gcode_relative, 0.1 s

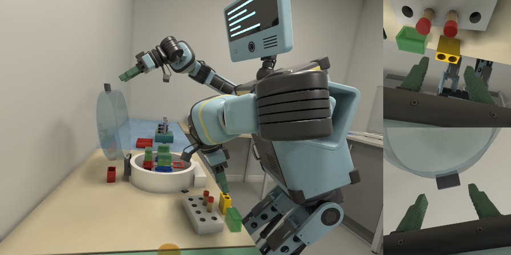R 664 48 398, 79 12 -60, -16 99 -1, 68. L 284 231 96, -40 -6 -91, 14 -99 0, 59. Base. Camera 415 819 366, -3 -99 -17, -99 1 10

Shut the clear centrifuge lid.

T1 G91 G1 X1.1 Y-0.1 Z-1.7
